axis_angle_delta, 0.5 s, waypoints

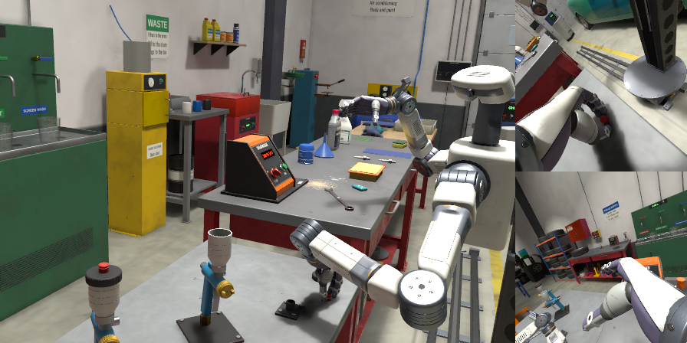R 451 -77 470, -1 90 -43, 94 16 31, 96, tips 15 -12 123, 21 106 124, 4 106 125, -13 107 122, -28 104 102. L 347 330 17, 0 0 -100, 15 99 0, 22, tips 15 -28 124, 23 -65 125, 6 -65 125, -10 -40 66, -22 -39 60. Base. Camera -90 1501 654, 49 -84 -24, -86 -51 5

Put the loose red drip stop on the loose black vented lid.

left position: 0.0 0.0 0.0; gripper: 0.7; thumb: 0.0 -0.7 0.0; index: 0.0 0.9 0.0; middle: 0.0 0.9 0.0; ring: 0.0 0.0 0.0; little: 0.0 0.0 0.0
